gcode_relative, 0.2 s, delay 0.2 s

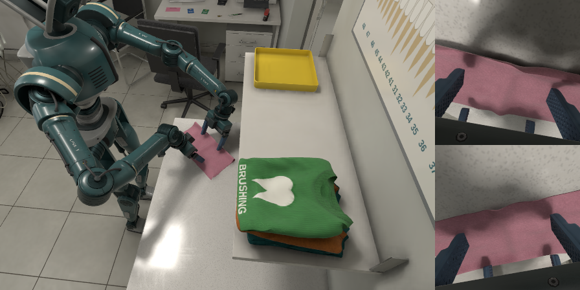R 451 -132 939, 33 31 -89, -68 73 0, 100. L 518 -64 943, -30 -27 -91, 68 -73 -1, 101. Base. Camera 597 -778 1813, -5 62 -78, 100 7 0

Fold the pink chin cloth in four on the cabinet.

T1 G91 G1 X0.8 Y0.3 Z0.1
T2 G91 G1 X-0.3 Y0.4 Z-0.6
